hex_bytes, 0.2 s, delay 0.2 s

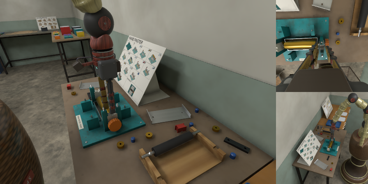R -110 316 470, 0 100 -1, 45 -1 -89, 28. Base. Camera 433, -2 49 87, 100 3 0

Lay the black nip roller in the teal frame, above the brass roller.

94F9BE7997FE80B7FEA66800800800
